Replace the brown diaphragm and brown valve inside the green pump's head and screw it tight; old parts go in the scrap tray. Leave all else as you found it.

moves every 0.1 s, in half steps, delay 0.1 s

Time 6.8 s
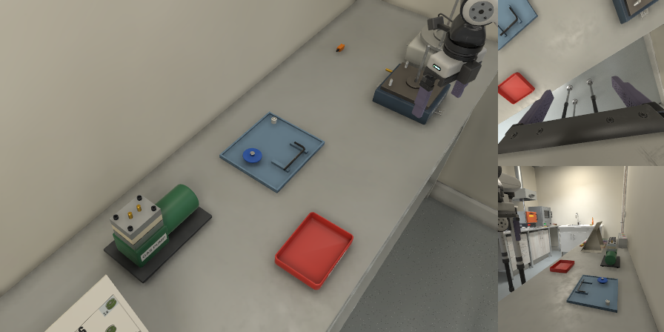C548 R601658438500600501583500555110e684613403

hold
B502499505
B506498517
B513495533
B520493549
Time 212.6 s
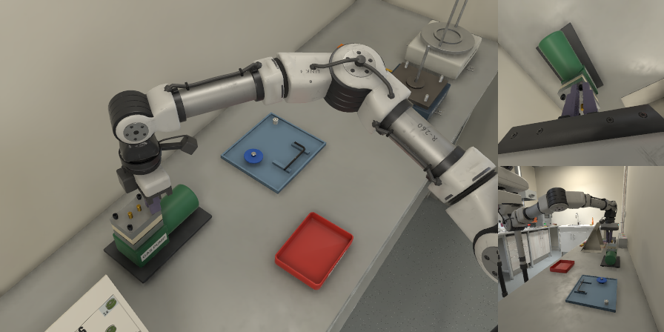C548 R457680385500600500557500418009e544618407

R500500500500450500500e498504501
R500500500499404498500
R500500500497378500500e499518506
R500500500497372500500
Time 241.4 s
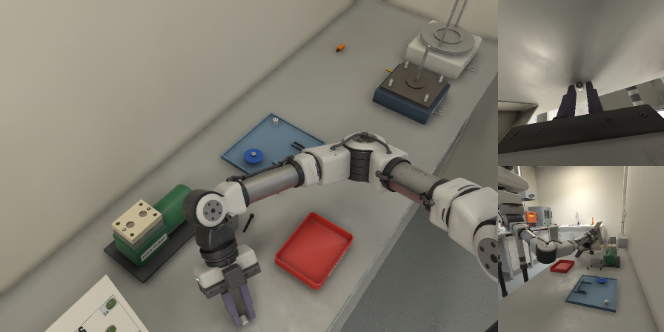C548 R502711343533575442587500550020e563676417

R498500504481500489500
R500498503492500493500
hold
hold
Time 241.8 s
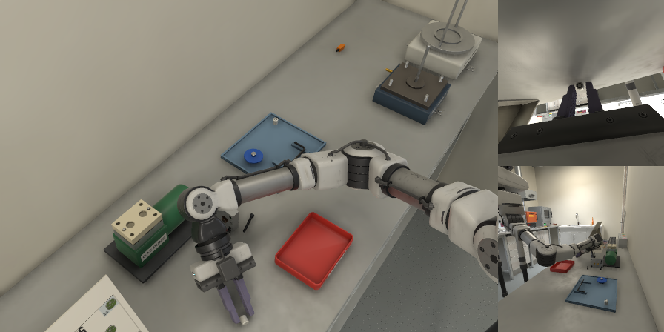C548 R501711344538564434587500550020e563680415

R499502498500500500500
hold
R500500500
hold
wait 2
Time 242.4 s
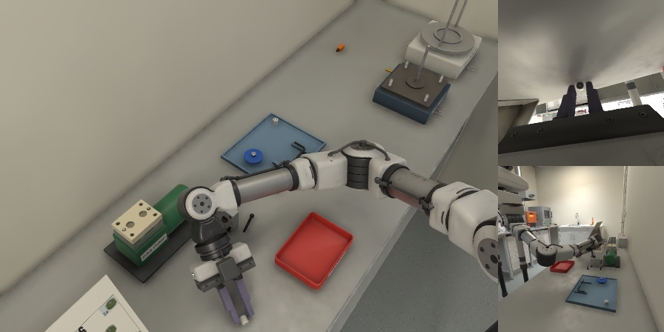C548 R501711344538564433587500550020e563681415

R500500500500500500480
hold
hold
hold
hold
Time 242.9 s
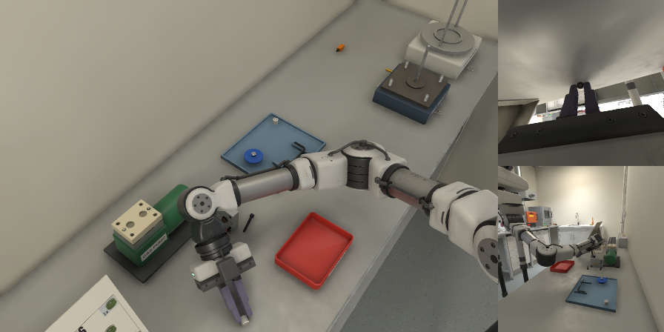C548 R501711344538564433587500550013e563680415

hold
R500494500511500507500
R500488500523500512500
R500484500543500525500
R500486500559500535500
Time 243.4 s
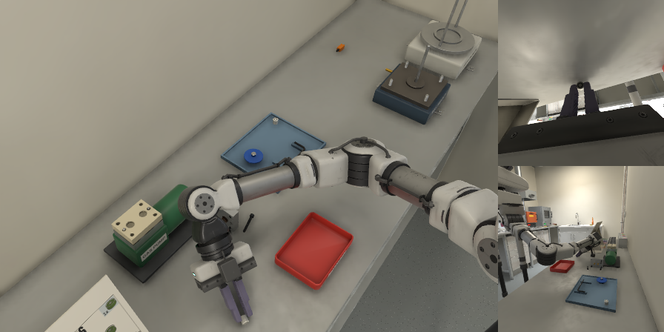C548 R501710344535570438587500550012e563678416

R500488500573500544500
R502490499582500547500e454388504
R502494499587500548500
R500498500587500551500
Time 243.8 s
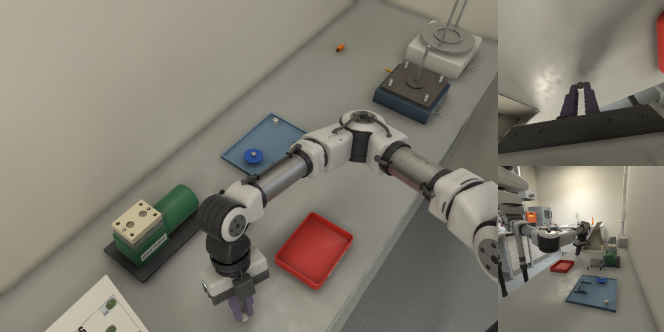C548 R501708344512597479587500550012e558661419

R499502498582500547500
R499502498573500544500e400404414
R499504498562500535500e407408403
R498506501545500528500e428418407
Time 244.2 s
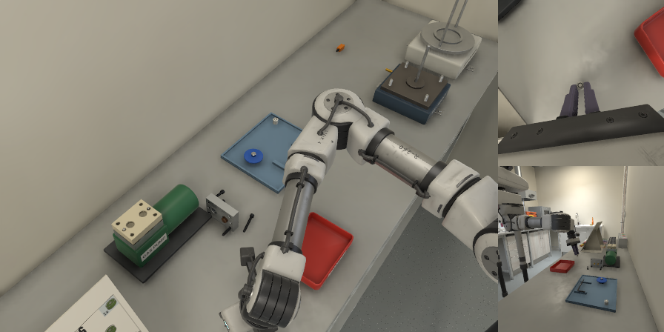C548 R502708343480592535587500550012e540641408

R500510500528500516500
R498510501515500509500
R500510500505500503500
R501508502
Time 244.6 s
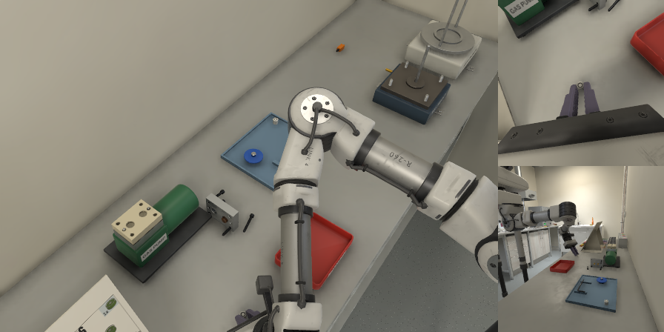C548 R501710343468577555587500550012e530631394

R502506499e497498493
R500506500
hold
R500502500
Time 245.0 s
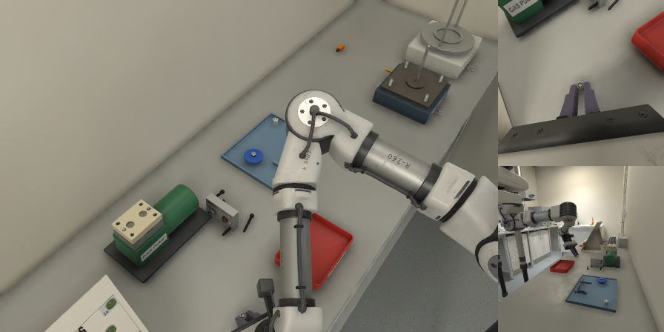C548 R502711343467577555587501550012e529631393

hold
hold
R500500500500500500510
R500500500500500500508
hold
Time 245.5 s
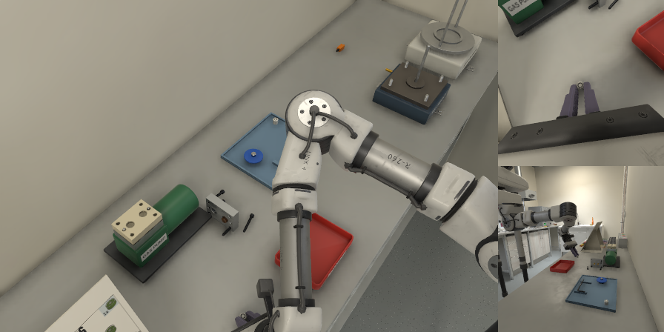C548 R502711343468577555587501550012e529631394

hold
hold
hold
R500500500499500498500
R498500501495500497500
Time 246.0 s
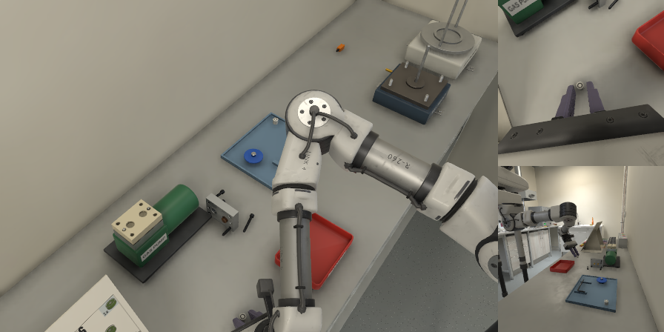C548 R502711343468577555587500550022e529631394

R498500501488500492500
R500500500476500486500
R501500502468502482500
R500500503467500481500
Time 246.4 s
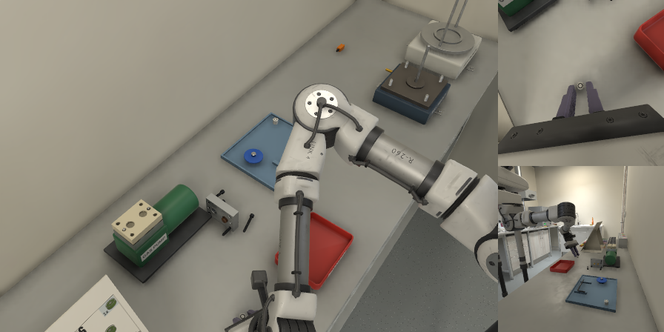C548 R501711343473585546587500550020e532631398

R498500501465500479500e550512552
R500500500465500479500
R500500500464500480500
R500500500464500480500
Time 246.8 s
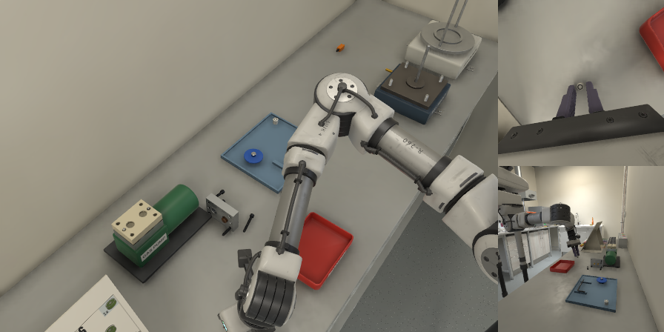C548 R501711343486596524587500550020e542634409

R498500501467500481500
R498500501471500483500
R500500500478500489500e525520518
hold
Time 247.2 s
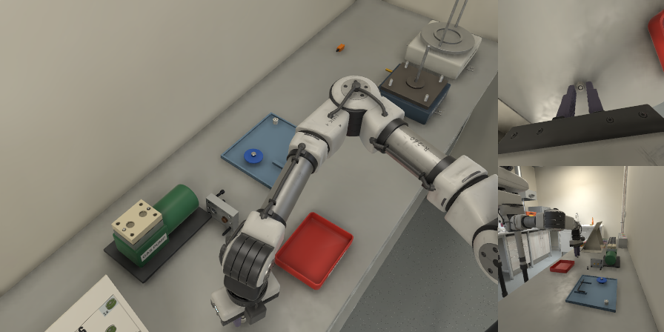C548 R501711344499600502587500550020e551641417

hold
R500500500500500500500
R500500500
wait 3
R498500501502500499500
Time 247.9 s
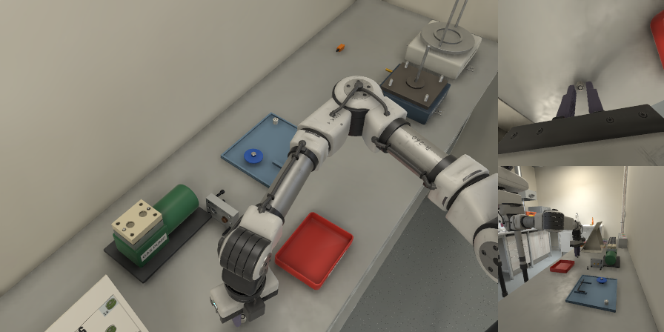C548 R501711344499600500587501550020e553642418

R497502503
hold
hold
hold
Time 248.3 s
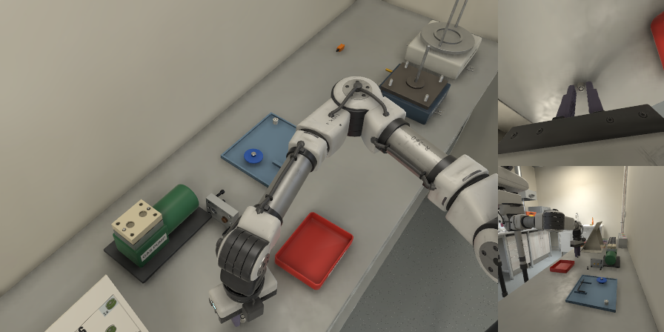C548 R501711344500600500587500550020e552642418

R500500500500500500480
hold
hold
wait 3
R500482500
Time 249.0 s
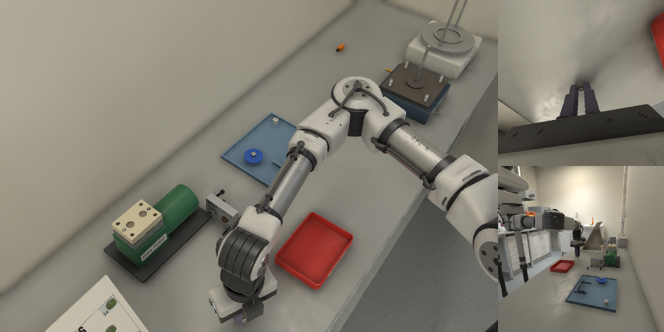C548 R501711344500600500587500550012e552642418

R497452500500504500500
R497420500500506500500e503458500
R500400500499508498500e503448497
R495392504499512498500e505442496
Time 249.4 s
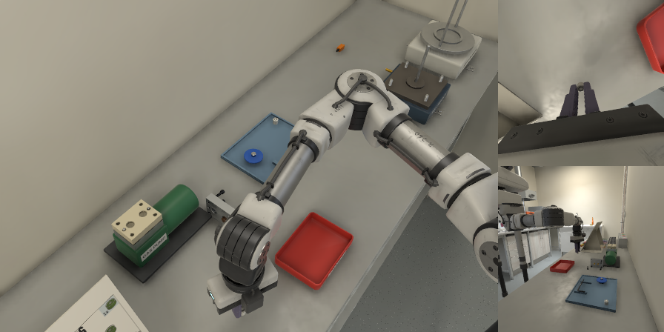C548 R501700344500600500588500548012e552638418

R485392510500518500500
R462406523500526500500
R438432537502538499500
R418462551502546499500e485478484
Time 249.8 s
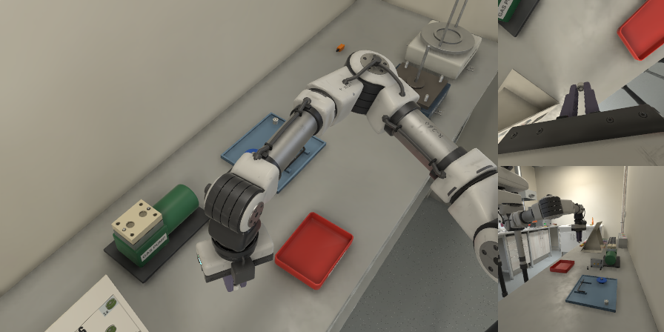C548 R496680347500600500594500534012e553628417

R408484558500550500500e482486484
R404496562501550502500e478494482
R404502562501550502500e472500478
R404504562501550502500e466504474
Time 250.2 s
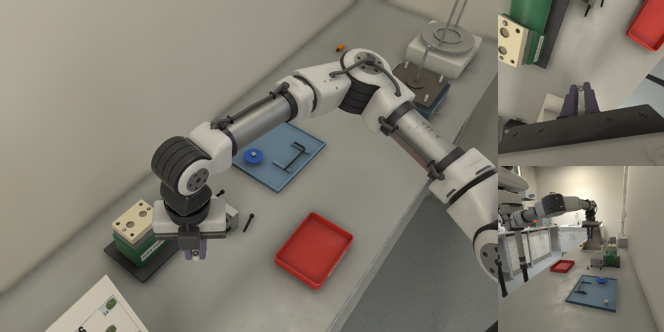C548 R477676359501600500600499500012e550624414

R404504562501550502500e462504469
R404504562501550502500e457504463
R402504560504550502500e452504454
R413508554504550502500e451508452
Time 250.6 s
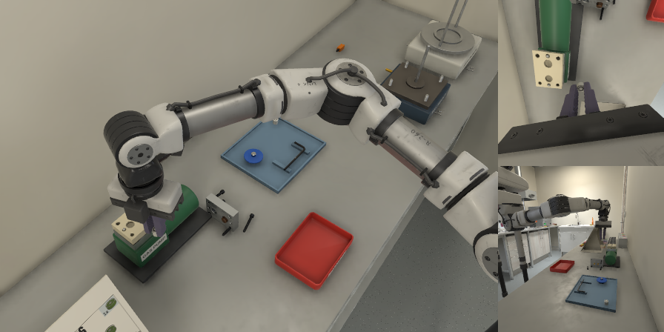C548 R458676371501600499594499466012e542625407

R430520544501552502500e459514459
R455524531501542502500
R478516515501522502500
hold
